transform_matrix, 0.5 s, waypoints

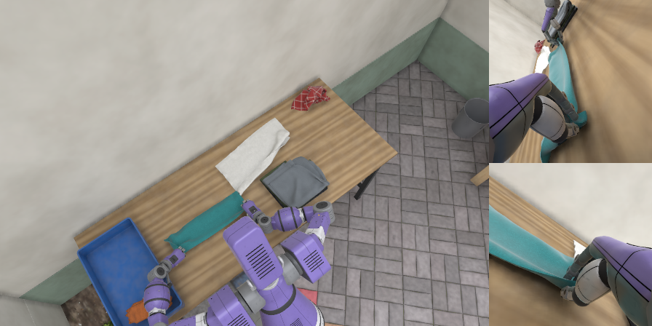R 487 -172 28, 37 0 -93, 93 -3 37, 7, tips 16 36 124, 21 58 126, 4 58 125, -13 58 122. L 488 257 33, 35 -8 -93, -8 99 -12, 5, tips 14 -38 124, 21 -57 125, 4 -59 126, -12 -58 122. Base. Camera -85 141 1983, 37 -22 -90, -59 -81 -5
right matrix: 0.025 0.929 0.370 0.487 1.000 -0.028 0.001 -0.172 0.011 0.370 -0.929 0.028; gripper: 0.007; thumb: 0.016 0.036 0.124; index: 0.021 0.058 0.126; middle: 0.004 0.058 0.125; ring: -0.013 0.058 0.122
left matrix: -0.935 -0.079 0.345 0.488 -0.113 0.990 -0.082 0.257 -0.335 -0.116 -0.935 0.033; gripper: 0.005; thumb: 0.014 -0.038 0.124; index: 0.021 -0.057 0.125; middle: 0.004 -0.059 0.126; ring: -0.012 -0.058 0.122
base: 0.000 0.000 0.000

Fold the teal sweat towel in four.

right matrix: 0.025 0.928 0.371 0.484 1.000 -0.028 0.001 -0.172 0.011 0.370 -0.929 0.030; gripper: 0.020; thumb: 0.015 0.029 0.124; index: 0.021 0.064 0.125; middle: 0.004 0.065 0.125; ring: -0.013 0.065 0.122
left matrix: -0.935 -0.079 0.345 0.487 -0.114 0.990 -0.082 0.258 -0.336 -0.116 -0.935 0.034; gripper: 0.020; thumb: 0.015 -0.029 0.124; index: 0.021 -0.064 0.125; middle: 0.004 -0.064 0.125; ring: -0.012 -0.065 0.122
